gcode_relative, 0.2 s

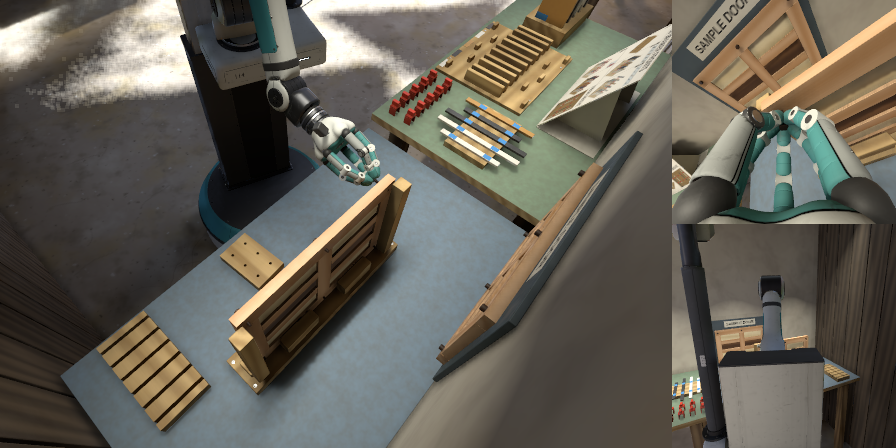R 660 76 294, 89 35 -29, -26 -11 -96, 7, tips 0 -12 147, 10 -4 147, 6 9 147, -7 9 147, -11 -3 148. Base. Camera 1084 -243 934, -46 27 -85, 44 90 5

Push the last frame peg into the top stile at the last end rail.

G91 G1 X2.5 Y0.7 Z-1.0 A0.0 B0.0 C0.0 S0.0
M100 (little) 1.3 -0.4 -1.4
